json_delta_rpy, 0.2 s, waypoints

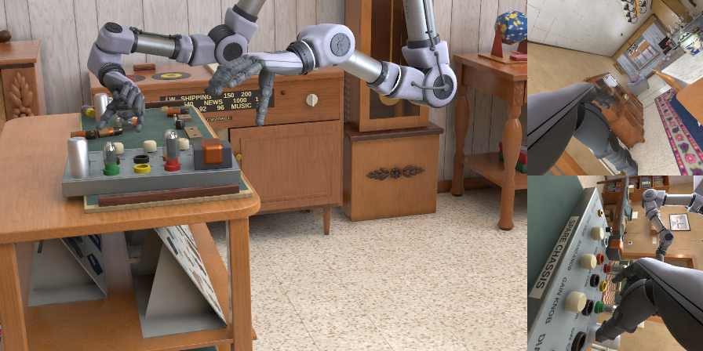R 536 -180 126, 55 55 -62, -66 75 8, 58, tips 15 -2 126, 25 96 127, 5 47 96, -11 40 66, -27 38 59. L 455 281 250, 59 4 -80, -80 5 -59, 96, tips 15 12 123, 26 -105 124, 5 -106 125, -16 -106 122, -40 -102 103. Base. Camera 1085 1566 573, -45 -84 -31, -88 48 -2

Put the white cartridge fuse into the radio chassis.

{"right": {"position": {"x": 0.1, "y": 0.0, "z": 0.0}, "grip": 0.74, "thumb": {"thumb_x": 0.7, "thumb_y": -10.1, "thumb_z": -2.5}, "index": {"index_x": 1.2, "index_y": 9.2, "index_z": -2.3}, "middle": {"middle_x": 0.0, "middle_y": -4.0, "middle_z": -21.0}, "ring": {"ring_x": -0.3, "ring_y": 0.5, "ring_z": -0.1}, "little": {"little_x": -0.3, "little_y": -0.1, "little_z": 0.1}}, "base": {"forward": 0.0, "left": 0.5, "turn_left": 0.0}}
